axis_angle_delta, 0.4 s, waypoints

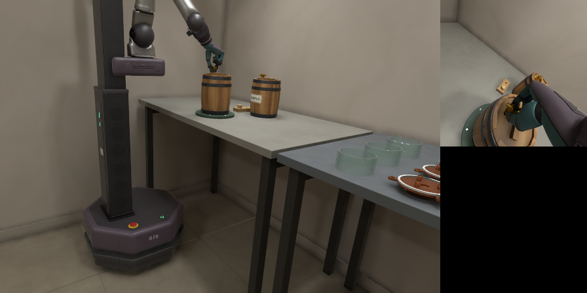R 346 -208 1024, 5 2 -100, 100 1 5, 1, tips 15 35 124, 16 57 126, 6 45 63, -11 43 56, -22 41 51. Base. Camera -486 -1409 1073, 57 76 -29, 81 -58 6

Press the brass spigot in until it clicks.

position: 0.0 0.0 -0.6; rotation: -0.30 0.89 -0.34 0.8; gripper: 0.0; thumb: 0.2 1.7 -0.6; index: 0.3 -1.7 -0.7; middle: 0.0 0.0 0.0; ring: 0.0 0.0 0.0; little: 0.1 -0.1 0.1
base: 0.0 -0.1 0.0
